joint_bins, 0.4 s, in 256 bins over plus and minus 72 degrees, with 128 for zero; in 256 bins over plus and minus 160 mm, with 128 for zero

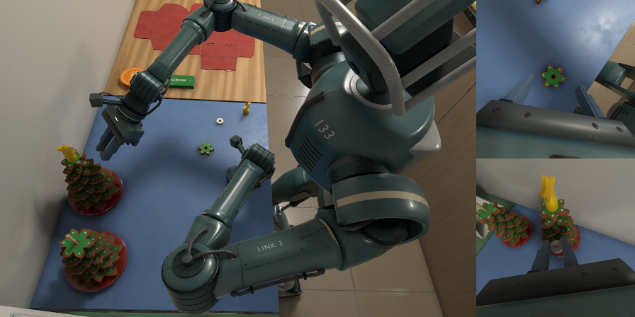R joints 95 27 -102 89 -113 41 39, 614 -15 168, 58 41 -71, 59 -80 1, 23. L joints 88 20 -109 135 -117 67 48, 247 -3 56, 8 -25 -96, -95 -31 0, 83. Torso joints 370. Base. Camera 308 422 829, -5 -55 -84, -100 -1 6

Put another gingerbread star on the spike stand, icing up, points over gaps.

134 104 134 114 136 135 127 34 128 128 128 128 127 128 128 191 129 128 128 128
